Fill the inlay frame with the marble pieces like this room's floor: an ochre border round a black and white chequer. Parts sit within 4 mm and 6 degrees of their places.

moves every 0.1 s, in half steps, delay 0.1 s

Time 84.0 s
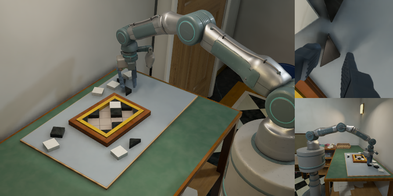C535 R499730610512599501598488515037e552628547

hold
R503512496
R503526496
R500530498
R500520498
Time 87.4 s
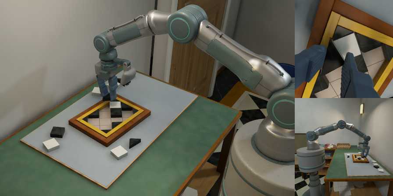C535 R477725571510599492582487444028e541618529

R492520481
hold
hold
R504496499
R503498498
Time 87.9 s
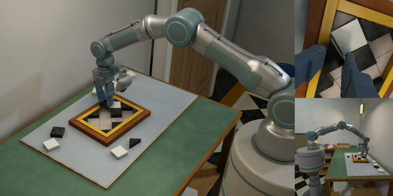C535 R476728568510599492579487441028e540620528

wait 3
R503496500
hold
hold
R503498500
hold
hold
R502504499
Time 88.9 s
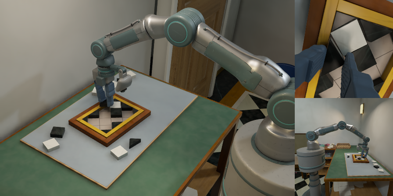C535 R476729569510599492580487441028e540620528

R502510499498500501509
R504514499
R506514501
hold
R503502500500502500510
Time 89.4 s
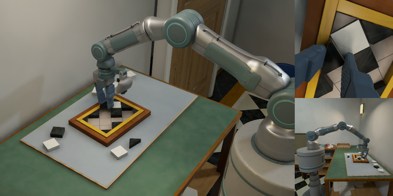C535 R476732569510599491580487441029e540622529

R502498499501502502503
R500502500501500502500
hold
hold
hold
